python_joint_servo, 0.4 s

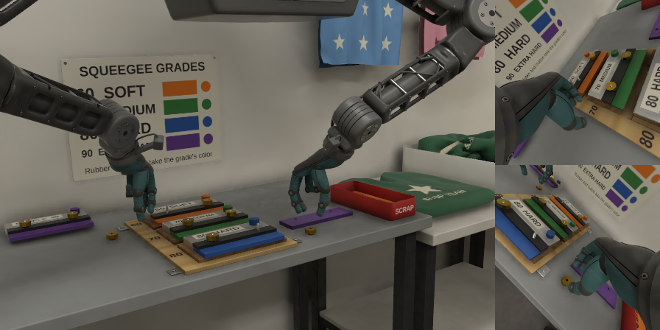R joints -50 49 -54 125 -64 -54 88, 37 -148 908, 0 0 -100, 98 19 0, 34, tips 15 22 124, 24 71 126, 7 72 126, -10 40 65. L joints -21 61 -49 130 -10 -38 43, 207 161 927, 0 0 -100, -78 62 0, 34, tips 15 -22 124, 24 -71 126, 6 -71 125, -10 -40 66. Torso joints 575. Base. Camera -773 578 1236, 80 -56 -21, -58 -82 -3
right.servo_j([-0.870, 0.856, -0.941, 2.185, -1.116, -0.951, 1.529])
right.gripper.move(0.034)
right.move_thumb(0.015, 0.022, 0.124)
right.move_index(0.024, 0.071, 0.126)
right.move_middle(0.007, 0.072, 0.126)
right.move_ring(-0.010, 0.040, 0.065)
left.servo_j([-0.374, 1.065, -0.858, 2.274, -0.171, -0.661, 0.742])
left.gripper.move(0.034)
left.move_thumb(0.015, -0.022, 0.124)
left.move_index(0.024, -0.071, 0.126)
left.move_middle(0.006, -0.071, 0.125)
left.move_ring(-0.010, -0.040, 0.066)
torso.move(0.575)
base.move(0.000, 0.000, 0.000)

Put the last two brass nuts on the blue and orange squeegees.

right.move_index(0.024, 0.072, 0.126)
left.servo_j([-0.375, 0.931, -0.689, 2.172, -0.177, -0.801, 0.957])
left.move_thumb(0.016, -0.023, 0.124)
left.move_index(0.023, -0.071, 0.126)
